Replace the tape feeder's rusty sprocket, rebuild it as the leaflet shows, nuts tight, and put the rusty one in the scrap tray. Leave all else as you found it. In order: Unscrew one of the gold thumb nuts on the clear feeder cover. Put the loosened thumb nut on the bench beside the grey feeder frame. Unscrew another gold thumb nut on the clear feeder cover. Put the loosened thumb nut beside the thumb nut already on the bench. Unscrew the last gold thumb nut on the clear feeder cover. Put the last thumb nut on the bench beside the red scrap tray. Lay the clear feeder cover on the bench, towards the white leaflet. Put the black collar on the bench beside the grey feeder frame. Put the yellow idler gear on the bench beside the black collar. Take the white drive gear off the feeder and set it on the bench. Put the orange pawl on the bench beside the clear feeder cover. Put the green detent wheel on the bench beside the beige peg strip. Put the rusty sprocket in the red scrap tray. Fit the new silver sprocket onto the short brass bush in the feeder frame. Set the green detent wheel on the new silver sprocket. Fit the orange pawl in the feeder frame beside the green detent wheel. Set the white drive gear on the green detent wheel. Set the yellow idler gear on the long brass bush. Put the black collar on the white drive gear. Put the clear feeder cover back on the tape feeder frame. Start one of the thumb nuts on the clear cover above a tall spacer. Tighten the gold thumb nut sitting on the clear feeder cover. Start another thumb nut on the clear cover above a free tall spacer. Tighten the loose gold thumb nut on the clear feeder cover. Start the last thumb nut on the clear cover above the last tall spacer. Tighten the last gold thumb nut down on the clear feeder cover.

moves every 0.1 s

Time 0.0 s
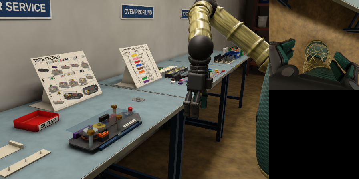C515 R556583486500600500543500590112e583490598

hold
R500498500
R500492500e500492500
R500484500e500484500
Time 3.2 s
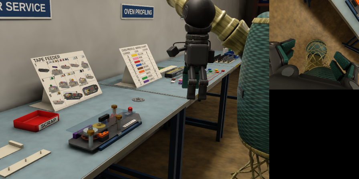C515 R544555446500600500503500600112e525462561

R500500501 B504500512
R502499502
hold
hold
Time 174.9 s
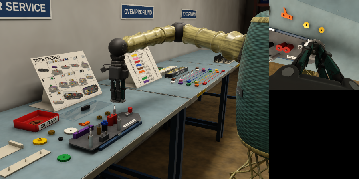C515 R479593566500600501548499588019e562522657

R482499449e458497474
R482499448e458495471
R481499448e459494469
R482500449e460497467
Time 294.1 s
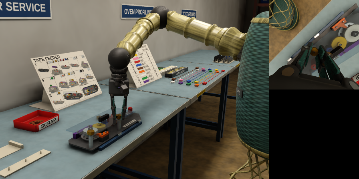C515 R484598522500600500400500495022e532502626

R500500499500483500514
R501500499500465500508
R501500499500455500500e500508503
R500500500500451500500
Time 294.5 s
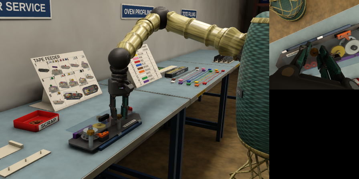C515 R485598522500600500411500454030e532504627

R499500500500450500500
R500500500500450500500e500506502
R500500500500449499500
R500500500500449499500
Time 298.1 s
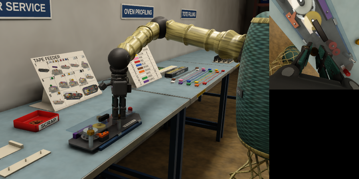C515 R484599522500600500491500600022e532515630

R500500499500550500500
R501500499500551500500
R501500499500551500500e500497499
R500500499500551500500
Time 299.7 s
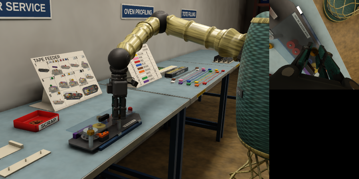C515 R484599522500600500513500401022e532508628

R500500499500551500500
R500500499500551500500
R500500499500551500500e500495498
R500500499500551500500
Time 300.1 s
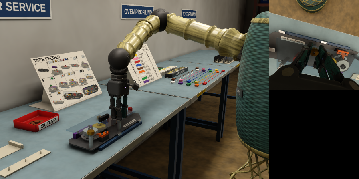C515 R484599522500600500440500420022e532506627

R501500499500551500500
R501500499500548500500e500496499
R501500499500544500500
R500500499500533500500
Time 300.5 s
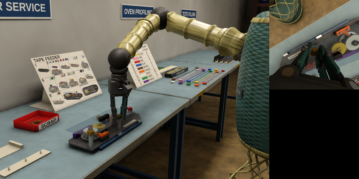C515 R484599522500600500402500481022e532503627

R500500499500516500500
hold
hold
R501500499500483500515
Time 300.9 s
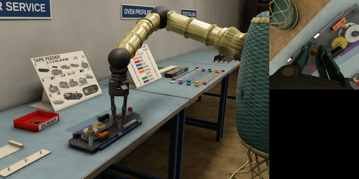C515 R484599522500600500400500495022e532502626

R501500499500466500508
R500500499500456500500e500508503
R500499500500451500500
R500500501500449500500
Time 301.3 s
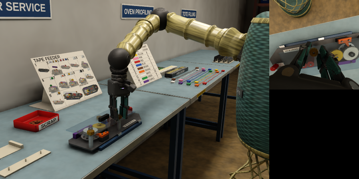C515 R485599522500600500422500438030e532505627

R500500500500449500500e500508503
R500500499500449500500
R500500500500449500500
R500500500500449500500e500506502
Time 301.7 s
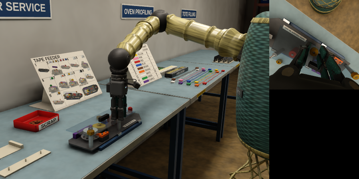C515 R484599522500600500488500401030e532507628

R500500499500450500500
R500500499500449500500
R500499500500449500500e500505501
R501499500500449500500
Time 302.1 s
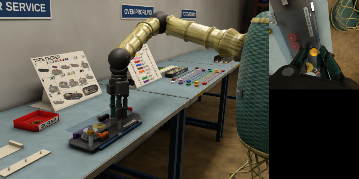C515 R484599522500600500561500421030e532509629

R500500500500449500500e500507502
R500500499500449500500
R500500499500449500500
R500500500500449500500e500505501
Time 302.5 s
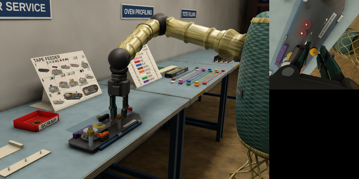C515 R484599522500600500599500486030e532511629

R500500500500450500500
R500500500500450500500
R500499500500449500500e500505501
R501500499500449500500
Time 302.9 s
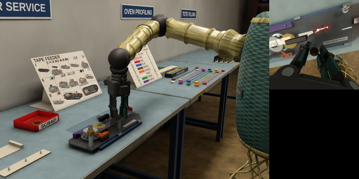C515 R484599522500600500580500559030e532513630

R500500500500449500500
R500500500500449500500e500505501
R500500499500449500500
R500500499500450500500
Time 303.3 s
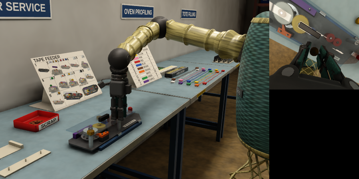C515 R485599522500600500516500599030e532515630

R500499499500449500500e499505500
R500500500500449500500
R500500500500453500500
R501500500500459500500
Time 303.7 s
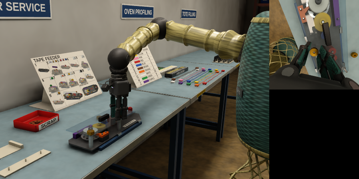C515 R484599522500600499444501583030e532516631

R501500499500473501500
R500500500500489501500
R500500500
hold
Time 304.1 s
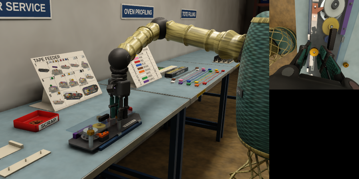C515 R485599522499600499425500566030e532516631

R500500499501500500489
R500500499501512499500e499502500
R500499500500528499500
R501500499500540500500
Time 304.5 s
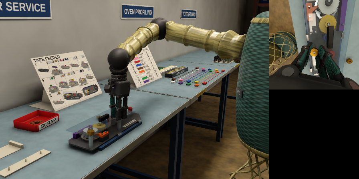C515 R484599522500600500440500580022e532517631

R501500499500547500500e500498500
R501500499500550500496
R501500499500551500500
R501500499500551500500e500498499
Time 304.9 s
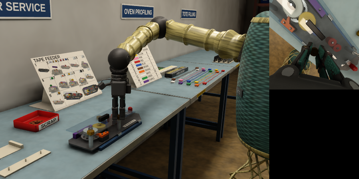C515 R484599522500600500510500599022e532515630

R501500499500551500500
R501500499500551500500
R501500499500551500500e500496499
R501500499500551500500
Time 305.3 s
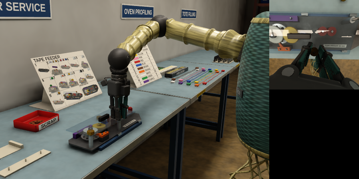C515 R484599522500600500577500564022e532513630

R501500499500551500500e500498500
R501500499500551500500
R500500499500551500500
R500500499500551500500
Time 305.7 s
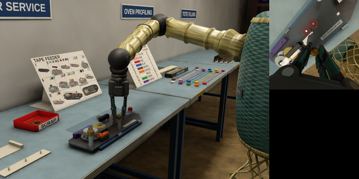C515 R484599522500600500600500492022e532512629

R500500499500551500500e501498501
R501500499500550500500
R501500499500551500500
R500500499500551500500
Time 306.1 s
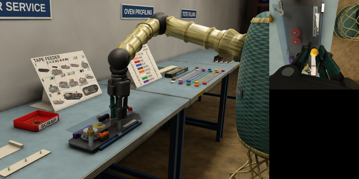C515 R484599522500600500565500424022e532510629

R500500499500551500500e500497499
R500500499500551500500
R500500499500550500500
R500500499500551500500e500496499
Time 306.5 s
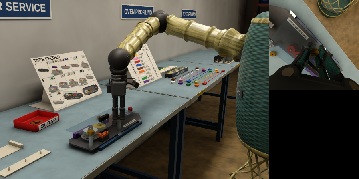C515 R484599522500600500494500400022e532507628

R500500499500551500500
R500500499500551500500
R500500499500551500500e500495498
R500500499500551500500
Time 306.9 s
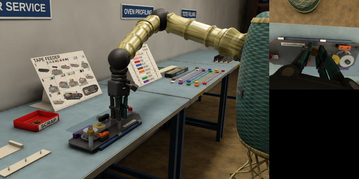C515 R484599522500600500425500433022e532505627

R501500499500548500500
R501500499500543500500e499496497
R500500499500533500500
R500500499500516500500
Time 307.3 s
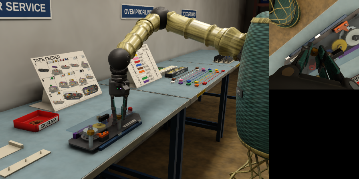C515 R484599522500600500400500491022e532503626

hold
hold
R500500499500500500500
hold
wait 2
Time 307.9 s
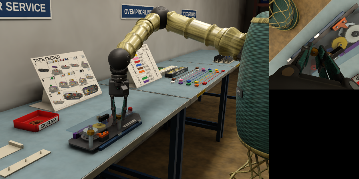C515 R484599522500600500400500495022e532503626

R500500499500483500514
R500500499500466500508
R501500499500456500500
R500500499500450500500e500508503
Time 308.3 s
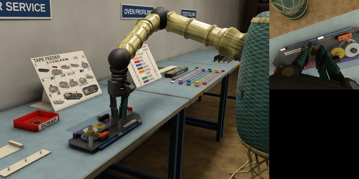C515 R484599522500600500415500447022e532503627

R500500499500448500500
R500500499500448500500
R501500500500449500500e500506502
R501500500500449500500
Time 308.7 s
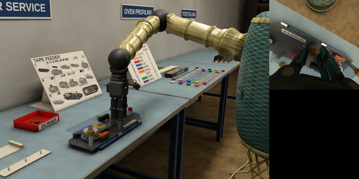C515 R485599522500600500478500403030e532506628

R500499500500449500500e500508503
R500499500500449500500
R500500499500449500500
R500500499500449500500e500506502
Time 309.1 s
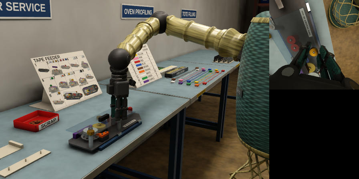C515 R485599522500600500553500415030e532509628

R500500500500449500500
R500500500500449500500
R500500500500449500500e500505501
R500500499500449500500
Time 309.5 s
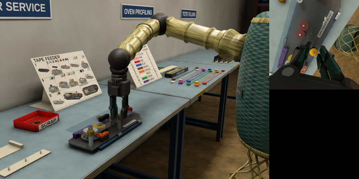C515 R485599522500600500597500477030e532511629

R500500500500450500500
R500500500500449500500e500506502
R500500499500449500500
R500500500500450500500
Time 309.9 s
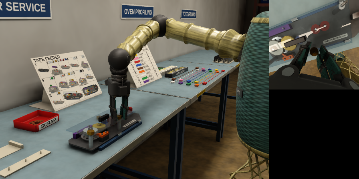C515 R484599522500600500586500551030e532513630

R500499500500449500500e500505501
R501499500500449500500
R500500500500449500500
R500501499500449500500e499505500
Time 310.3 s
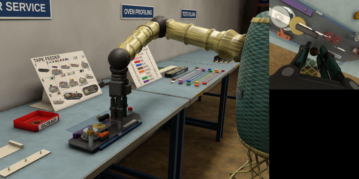C515 R484599522500600500525500597030e532514630

R500500499500449500500
R500500500500450500500
R500499500500450500500e500502500
R500499499500453500500
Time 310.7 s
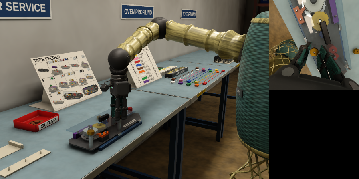C515 R485599522500600500451500587030e532516630

R500500499500458500500e499505500
R500500499500472500500
R501501500500489500500
hold
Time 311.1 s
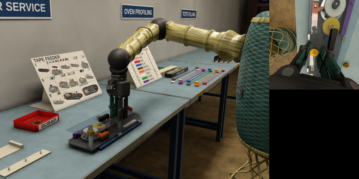C515 R485599522500600500425500566030e532517631

hold
R500499499500517500479
R500499500501534500500
R500500500501543500500
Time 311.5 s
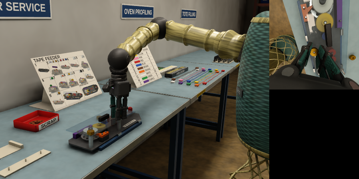C515 R484599522500600500451500587022e532516630

R501500499500548500500e500498499
R500500499500551500500
R500500499500551500500e500499500
R501500499500551500500
